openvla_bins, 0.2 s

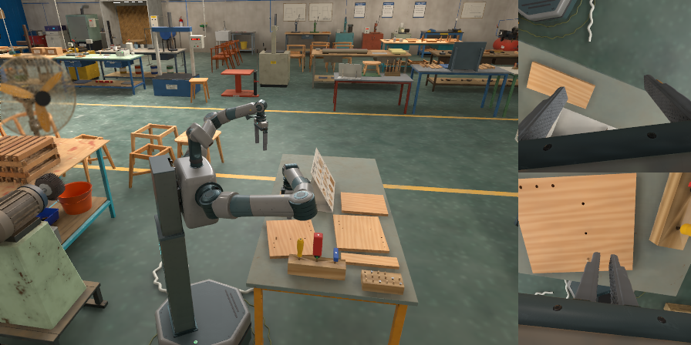R 158 223 1852, 2 90 44, -15 44 -88, 16. L 12 -181 2345, 1 90 44, -36 -40 84, 128. Base. Camera 1220, -1 -90 -44

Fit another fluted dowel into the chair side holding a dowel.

145 108 102 128 128 128 32 128 128 128 128 128 128 255 128 128 128
